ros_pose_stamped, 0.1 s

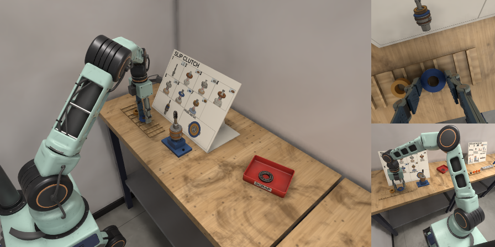R 474 295 43, 0 0 -100, 2 -100 0, 50. Base. Camera 63 -564 722, 47 63 -61, 80 -60 0
pose: {position: {x: 0.4745, y: 0.2955, z: 0.0432}, orientation: {x: -1.000, y: -0.008, z: -0.002, w: 0.002}}
gripper: {position: 0.0501}
base: {forward: 0.0000, left: 0.0000, turn_left: 0.000}

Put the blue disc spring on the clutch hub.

pose: {position: {x: 0.4767, y: 0.2950, z: 0.0672}, orientation: {x: -1.000, y: -0.008, z: -0.001, w: 0.001}}
gripper: {position: 0.0413}
base: {forward: -0.0001, left: 0.0000, turn_left: -0.001}
